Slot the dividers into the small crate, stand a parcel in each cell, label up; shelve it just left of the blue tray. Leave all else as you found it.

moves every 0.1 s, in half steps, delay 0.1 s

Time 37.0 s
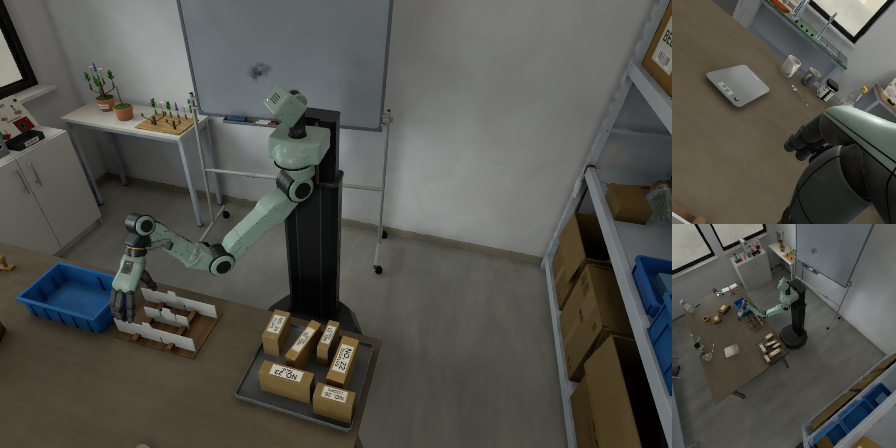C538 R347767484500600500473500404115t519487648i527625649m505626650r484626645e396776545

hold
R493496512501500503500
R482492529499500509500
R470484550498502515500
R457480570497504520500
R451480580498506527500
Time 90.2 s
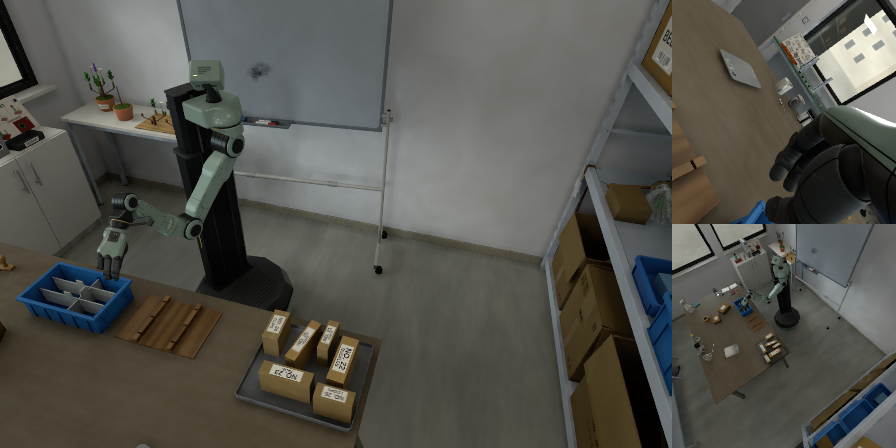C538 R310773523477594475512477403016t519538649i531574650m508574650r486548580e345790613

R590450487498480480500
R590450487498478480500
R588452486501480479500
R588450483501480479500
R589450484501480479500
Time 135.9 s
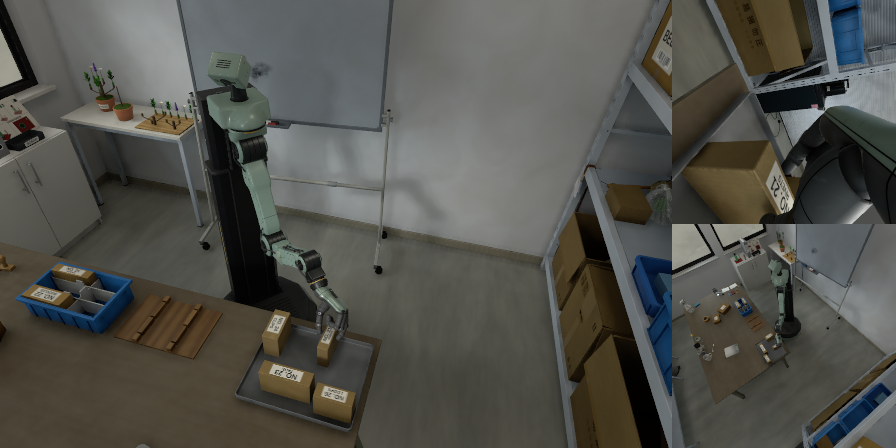C538 R502805484479579442594500466032t519521648i520592650m508553590r487548579e443793590

Rt500501501i500498500
Rt500504501i500494500
Rt500505500
Rt500506500i500494500
Rt500505500i500494500
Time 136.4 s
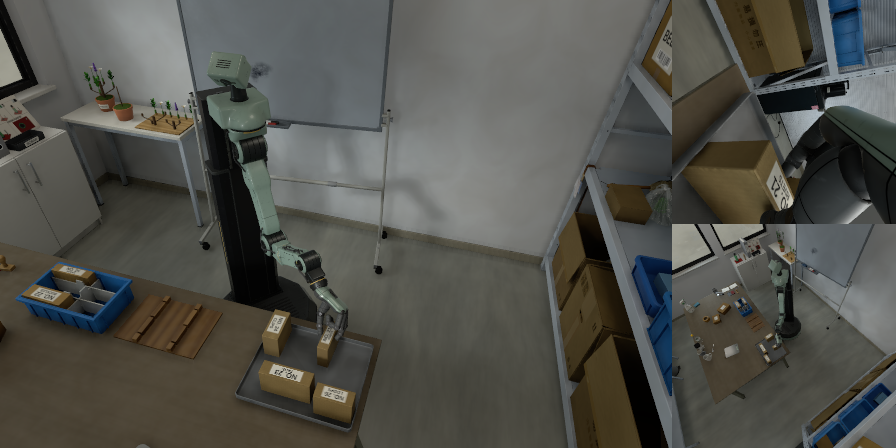C538 R502805484480579442594500467025t519525649i520586650m508553590r487548579e442793590

Rt500505500i500494500
Rt500502499i500497499
Rt501508498i501492498m500500498r500500498
Rt501514497i502487497m500499496r500500496
Rt501516496i502485496
Rt501516496i502485496m500500496r500500497
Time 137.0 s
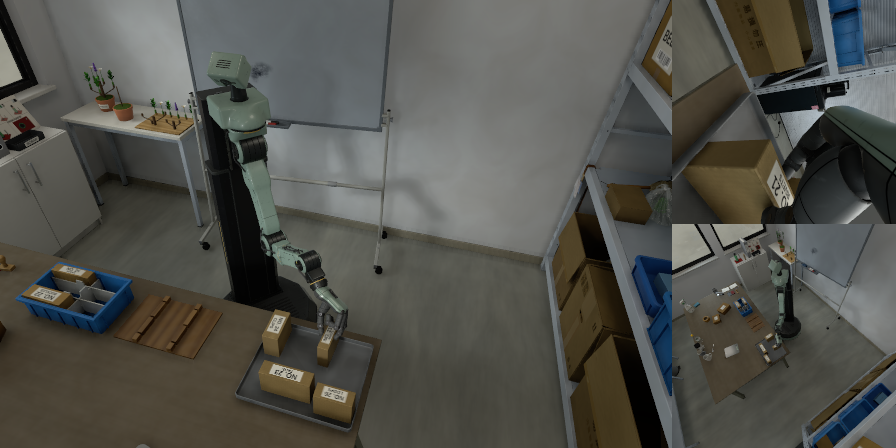C538 R502806484480579442594500467019t519528649i520582650m508552587r487549576e442793590

Rt501516497m500500496r500500497
Rm500500496r500500497
Rm500500496r500501497
Rm500500496r500501497
hold
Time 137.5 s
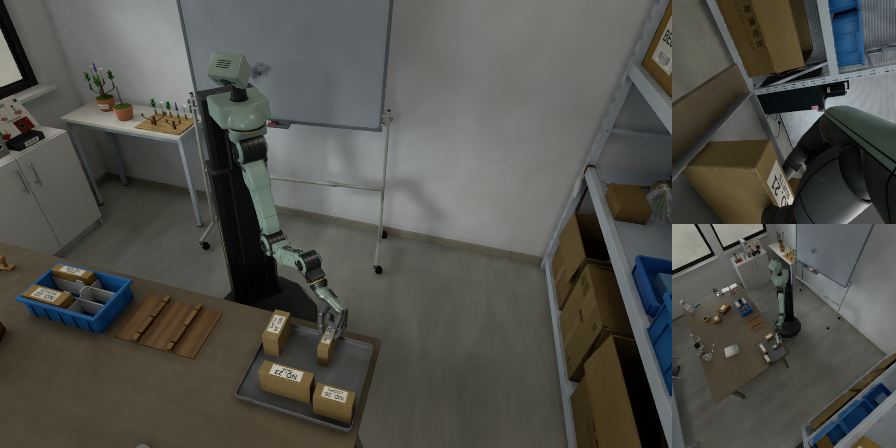C538 R502806484480579442594500467019t520529649i520582650m508552581r487549572e442793590

Rm500501497r500501497
hold
hold
R500478500m500501498r500502499
R497454501
R493432500500502500500
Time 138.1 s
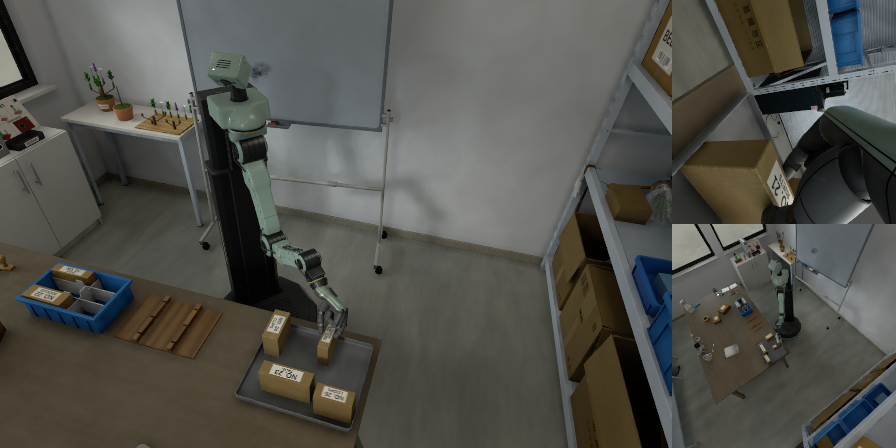C538 R502802484480579442594500467020t520529649i520582650m508554576r487552568e443792589

R482422503500506500500
R452430506500514500500
R425442508500520500500
R410450509502524501500
R406454508502524501500
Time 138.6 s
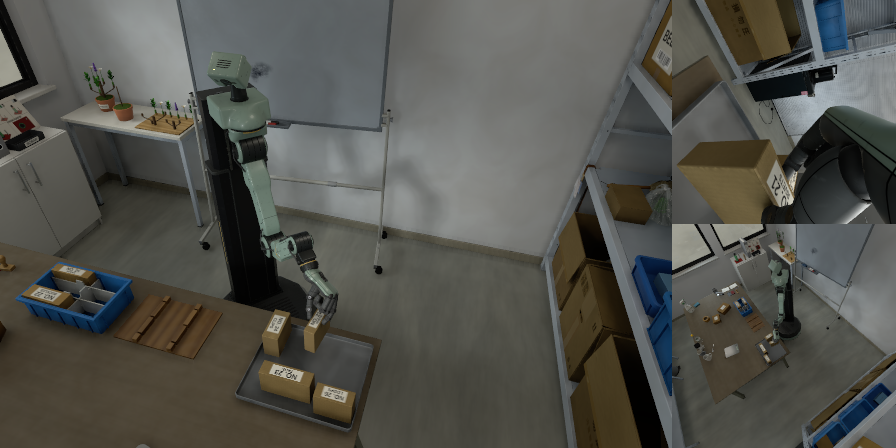C538 R489784485474579444590499457020t520529649i520582650m508554575r487552568e443791585

R406456508500526500500
R405456510501526503500
R402458511501526503500
R402458511501526503500
R402462511502526501500
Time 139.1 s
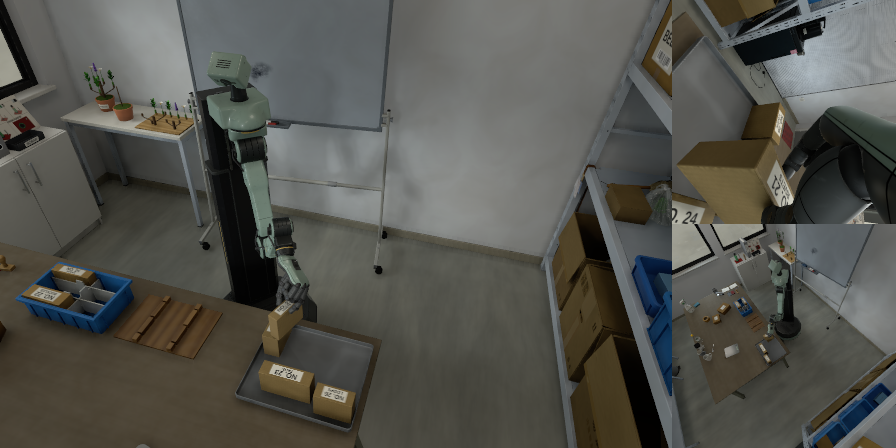C538 R462773488462579452578499437020t520529649i520582650m508554575r487552568e438791583

R401466512502526501500
R399470516501526503500
R400474519501524503500
R399478520501524503500
R397482519500524500500
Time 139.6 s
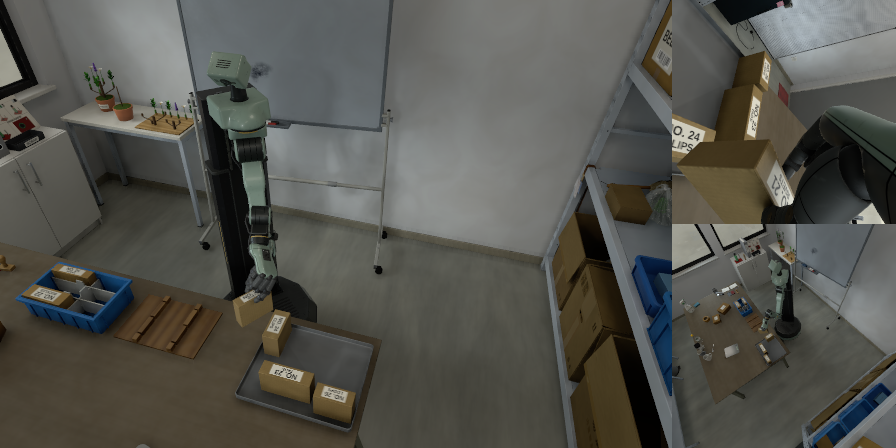C538 R435764493452579462562500422020t520529649i520582650m508554575r487552568e432790579

R398486522500524500500
R397488524501524503500
R398490525501524503500
R398494525502524501500
R397498526502522501500
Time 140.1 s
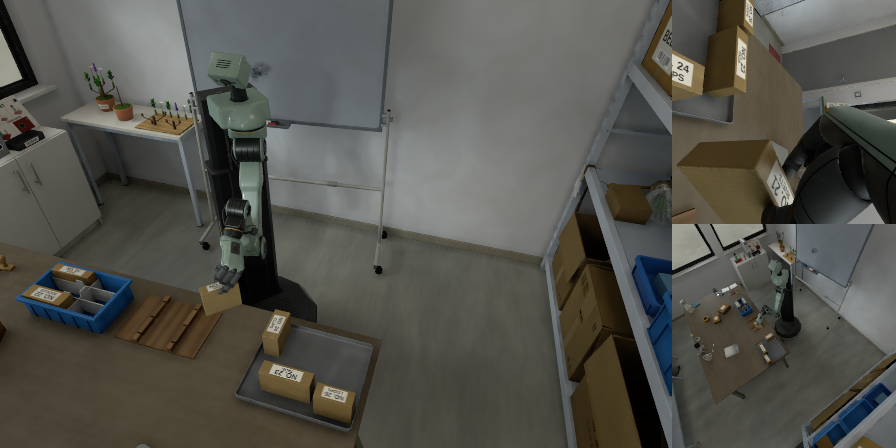C538 R407761499445579473544499410020t520529649i520582650m508554575r487552568e422790578

R396500528502522501500
R398502529501522503500
R400502530501520503500
R400504530502520501500
R400504530500520500500
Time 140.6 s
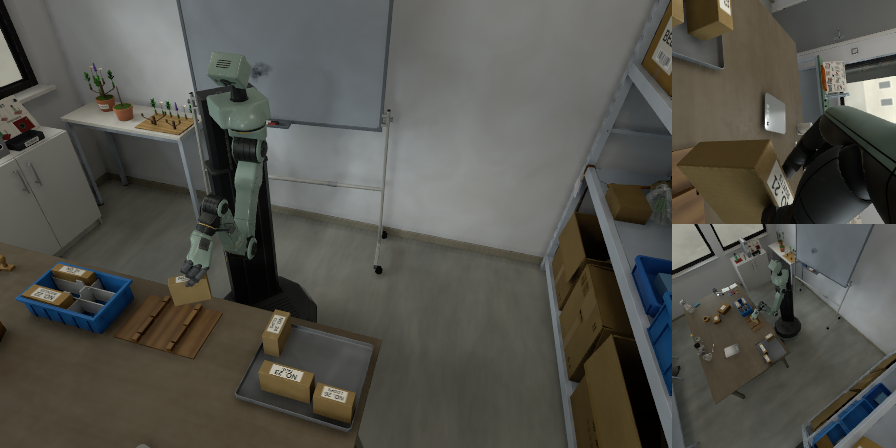C538 R378761508441579484526500403020t520529649i520582650m508554575r487552568e411790580

R400504530499520502500
R400506533501520503500
R402506534501518503500
R402506534499518502500
R400506533500518500500
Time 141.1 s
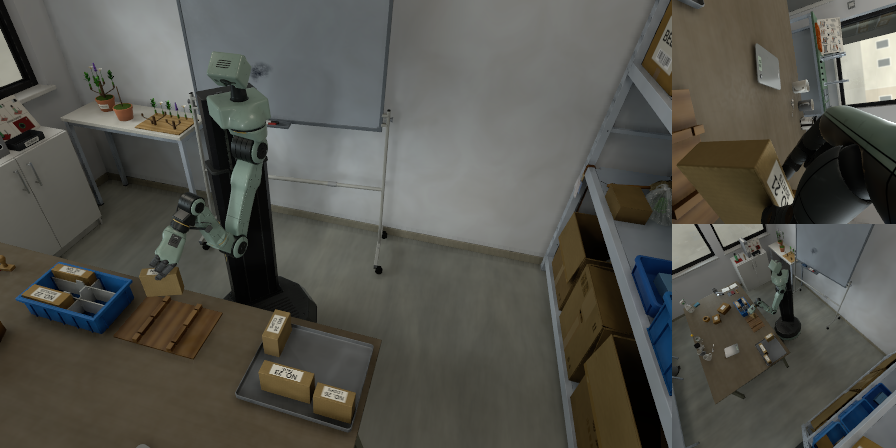C538 R350763517439579495508500400020t520529649i520582650m508554575r487552568e400790584

R401508536502518501500
R403510537501516503500
R404510538499516502500
R405510541499516502500
R404510542499514502500
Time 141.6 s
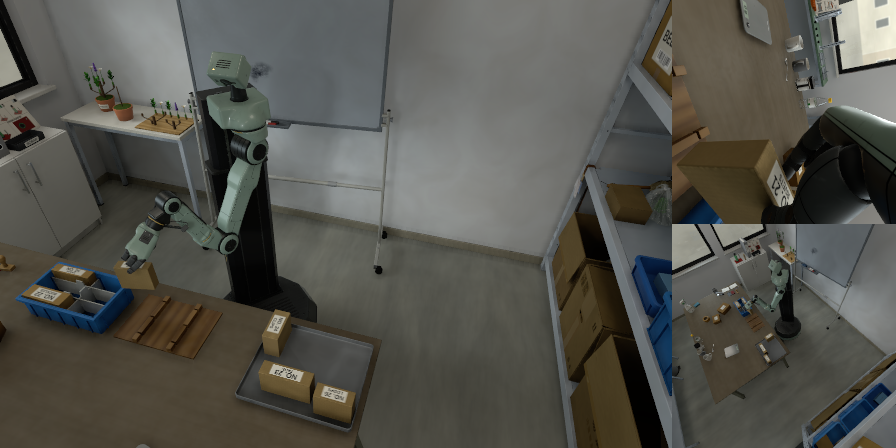C538 R320766529439579506490500400020t520529649i520582650m508554575r487552568e387789590

R404512542501514503500
R405512541501514503500
R407514542500514500500
R408514543500514500500
R413516539501512503500
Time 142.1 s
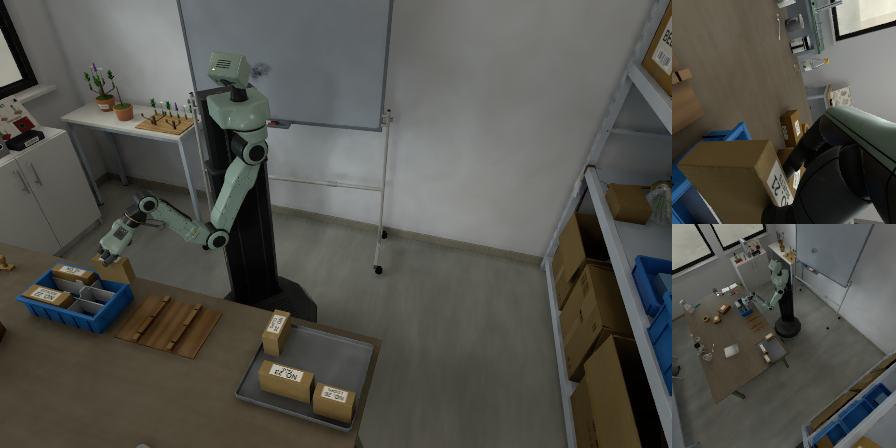C538 R296770539441579513478500402020t520529649i520582650m508554575r487552568e379787594

R426518532501510503500
R453526520499508502500
R479530508
R496520502
R502506501
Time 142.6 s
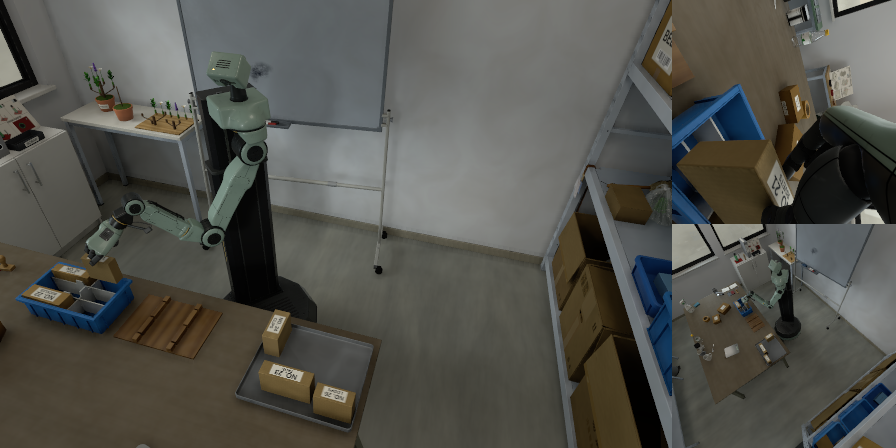C538 R282776546442579518472500404020t520529649i520582650m508554575r487552568e375786597

hold
hold
R501512498
R502526497502500501500
R501530498
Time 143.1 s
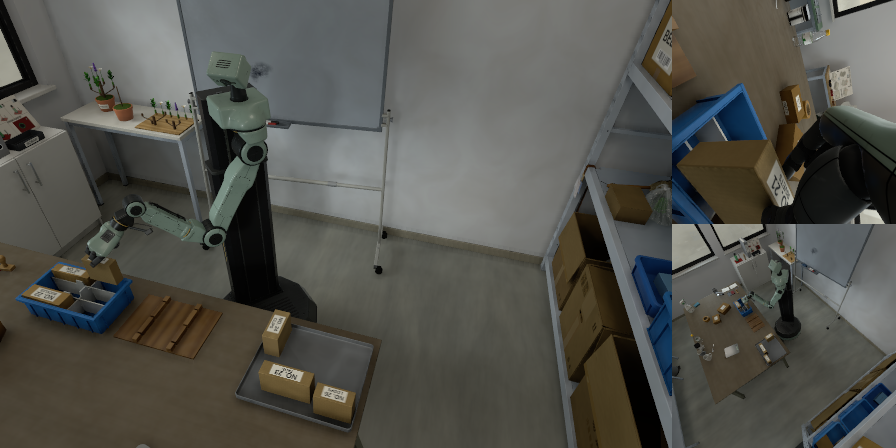C538 R282779546441579518472500404020t520529649i520582650m508554575r487552568e377787598

R502526501
R503520502
R507518504
R506520501
R503522499
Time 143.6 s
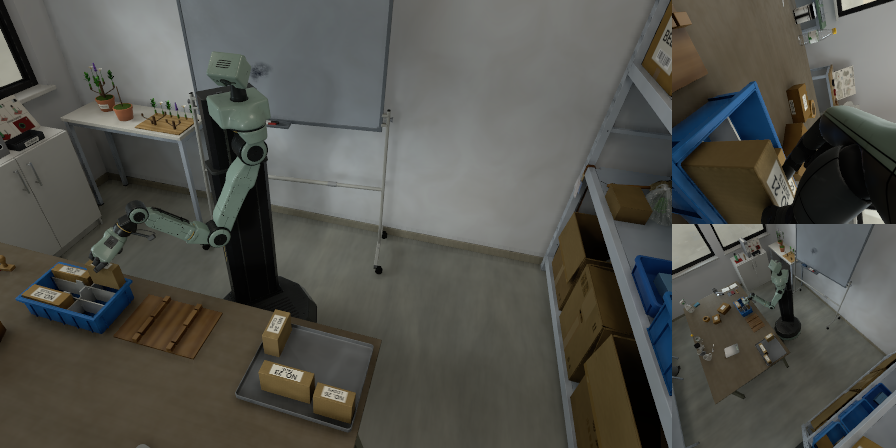C538 R283785546441579518472501404020t520529649i520582650m508554575r487552568e380789600

R500530500
R502540501
R502546501
R500548500
R500546500
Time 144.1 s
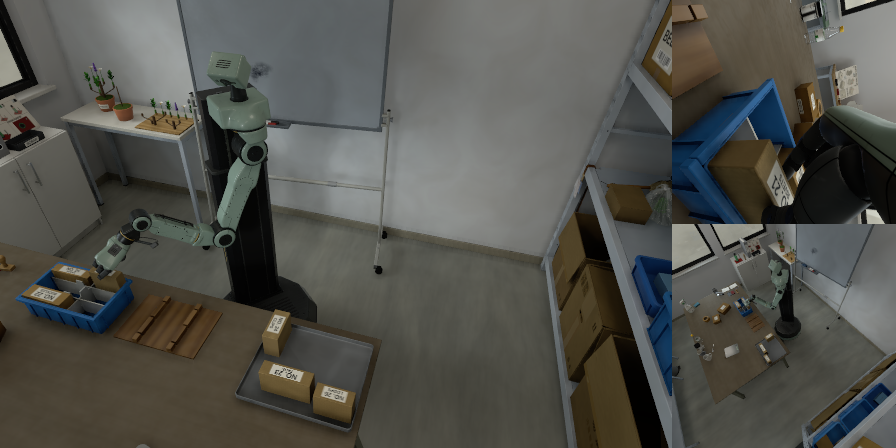C538 R283796546441579518472501404020t520529649i520582650m508554575r487552568e384792603

R500540500
R502530501
R502520501
hold
R500502500
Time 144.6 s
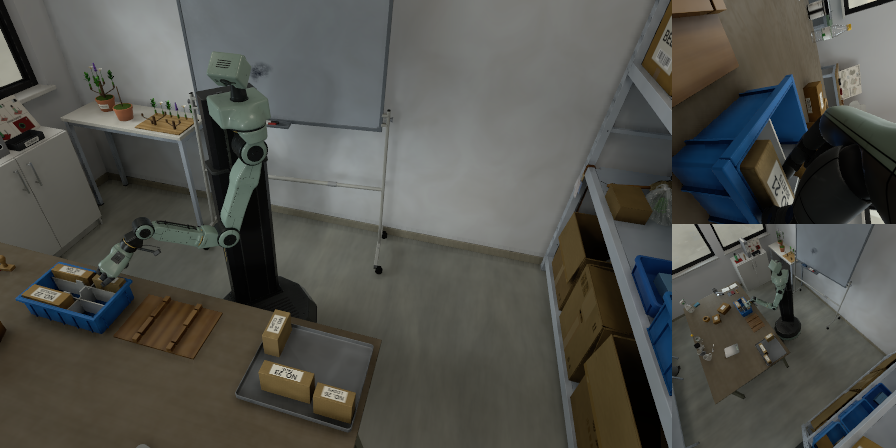C538 R283804546441578518472501404020t519529649i520582650m508554575r487552568e388794605

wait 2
Rt501508499i501492499
Rt501500500i500499500
R501502503t500499500i500501500
hold
Rt501499500
R500500500t501498500i500500499
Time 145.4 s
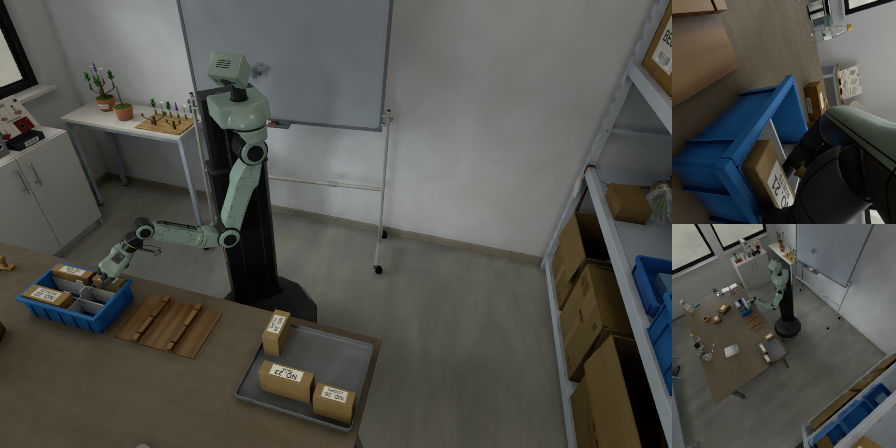C538 R283804546441578518472501404022t518528649i520584650m508554575r487552568e388794605

Rt501496500i500502500
hold
Rt502497500m500500501r500500501
Rt501500500m500499506r500498505
Rm500499507r500499506
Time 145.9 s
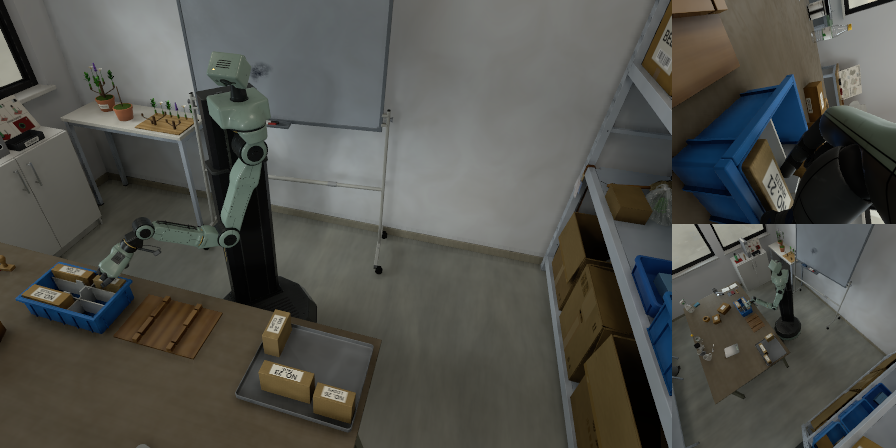C538 R283804546441579518472501404027t519524649i520586650m508554575r487552568e388794605

Rt500501500i500501500m500500507r500499506
R501500503t500501500m499500507r500499506
Rm499500506r500498505
R501486503m500499504r500498504
R500466500m500500502
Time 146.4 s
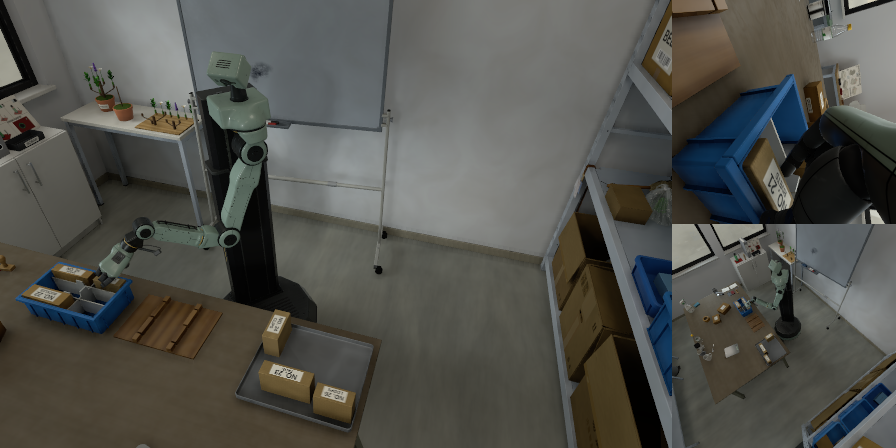C538 R283804546441579518472501404026t520525649i520588650m508553587r487549578e389794605

R515458495500498500500t500497500i500503500
R541464487500494500500t500493500i500507500m500500501
R567476478500490500500t500490500i500509500
R590490471500488500500t500489500i500510500
R599498469500488500500
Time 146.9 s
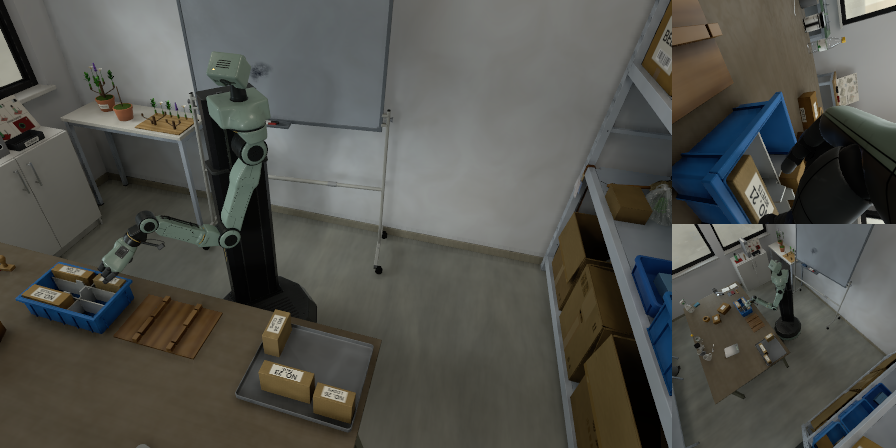C538 R292796544440578515476500403036t520518649i520594650m508552589r487548580e390794604

R601500468500486500500
R601502468501484498500
R601502468501486498500
R601502465499486497500
R602502466499484497500
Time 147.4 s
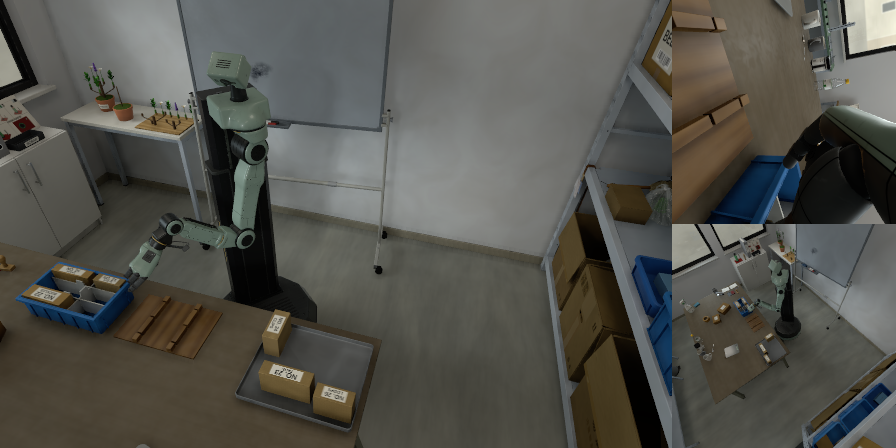C538 R322795534438578507490500401046t520511649i520601650m508552589r487548580e407799610

R601500468500482500500
R600500470500482500500
R600500470499480497500
R600500470499478497500
R602502471501478498500
